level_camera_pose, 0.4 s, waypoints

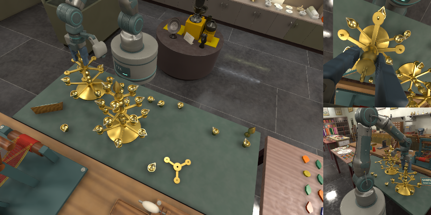R -354 648 746, -1 100 -1, 92 0 -40, 44. Base. Camera 878, 7 81 59, 100 -9 0
R412662437499600499592500460044 B500500500

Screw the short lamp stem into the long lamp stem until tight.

R411662441500600499584500554044
